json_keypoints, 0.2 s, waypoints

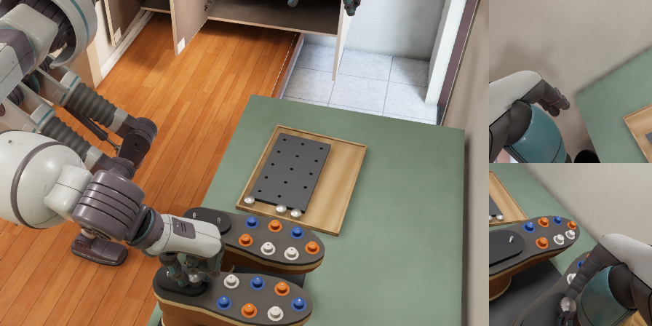R 677 -757 196, -1 1 -100, 92 40 0, 8, tips 20 36 153, 24 75 155, 9 54 80. L 760 -24 346, 0 0 -100, -100 0 0, 119, tips 22 14 152, 30 -130 154, 6 -130 154. Base. Camera 922 -1332 1052, -19 70 -69, 97 26 0
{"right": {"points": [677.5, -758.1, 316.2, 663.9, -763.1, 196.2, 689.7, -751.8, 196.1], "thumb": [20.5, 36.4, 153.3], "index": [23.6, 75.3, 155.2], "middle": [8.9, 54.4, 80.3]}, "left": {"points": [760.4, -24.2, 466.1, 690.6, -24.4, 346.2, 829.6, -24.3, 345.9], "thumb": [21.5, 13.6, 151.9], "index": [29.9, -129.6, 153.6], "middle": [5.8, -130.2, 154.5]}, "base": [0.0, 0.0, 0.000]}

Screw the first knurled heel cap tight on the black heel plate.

{"right": {"points": [676.6, -758.4, 316.2, 667.3, -759.1, 196.1, 687.3, -758.0, 196.2], "thumb": [23.7, 50.0, 149.9], "index": [26.4, 60.3, 149.8], "middle": [8.9, 55.4, 78.3]}, "left": {"points": [760.3, -24.3, 466.0, 690.6, -24.2, 346.1, 829.6, -24.2, 345.8]}, "base": [0.1, -0.1, 0.000]}
